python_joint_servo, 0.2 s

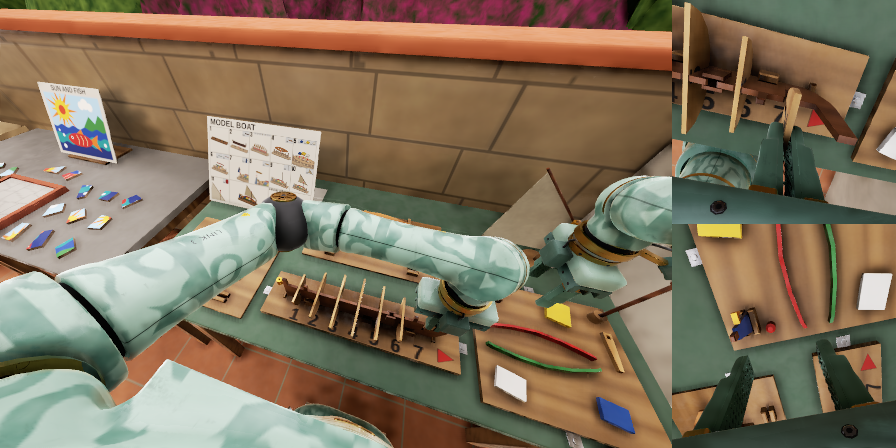R joints 98 59 -99 109 119 -99 -11, 453 -295 169, 0 0 -100, -100 -2 0, 55. L joints 76 -7 -88 90 109 -116 -44, 344 -114 113, 0 0 -100, 1 -100 0, 4. Torso joints 347. Base. Head 17 47. Camera 139 23 571, 65 20 -73, 29 -96 0
right.servo_j([1.718, 1.028, -1.734, 1.899, 2.071, -1.727, -0.188])
right.gripper.move(0.055)
left.servo_j([1.330, -0.123, -1.538, 1.577, 1.895, -2.023, -0.773])
left.gripper.move(0.004)
torso.move(0.347)
base.move(0.000, 0.000, 0.000)
head.move(0.299, 0.824)

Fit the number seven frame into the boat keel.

left.servo_j([1.320, -0.124, -1.541, 1.571, 1.882, -2.017, -0.779])
left.gripper.move(0.000)
